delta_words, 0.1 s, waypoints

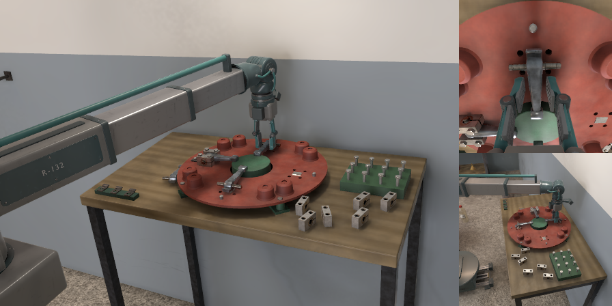R 54 585 1360, 0 100 0, 90 0 -45, 32. Camera 1468, -4 41 91, 100 9 0

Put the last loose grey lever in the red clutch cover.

R left 2 up 14 near 1 tipaway 0
